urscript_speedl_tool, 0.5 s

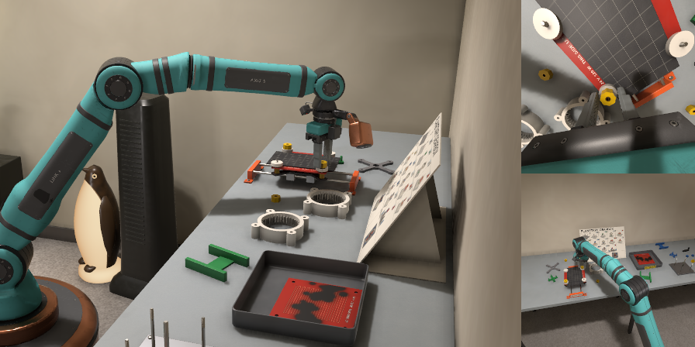R 184 597 1690, -1 100 0, 64 1 77, 34. Base. Camera 687, 1 35 94, 100 -2 0

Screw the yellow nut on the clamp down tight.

speedl(in_tool([0.001, -0.001, 0.000, 0.01, 0.00, -2.01]), a=5)
rq_move(175)
set_base([0.000, 0.000, 0.000])
